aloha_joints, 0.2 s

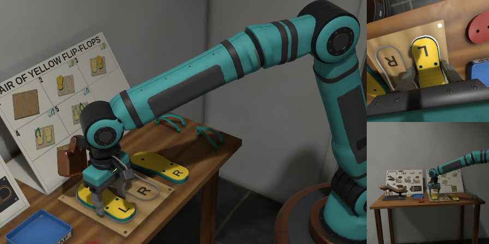R joints -44 19 91 0 70 53, 614 532 34, -1 -1 -100, 16 99 -1, 67. Camera 108 1208 827, 35 -75 -56, -90 -43 1
[-0.767, 0.329, 1.591, -0.004, 1.227, 0.929, 0.61]

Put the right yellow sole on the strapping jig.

[-0.743, 0.268, 1.616, 0.003, 1.261, 0.904, 0.60]
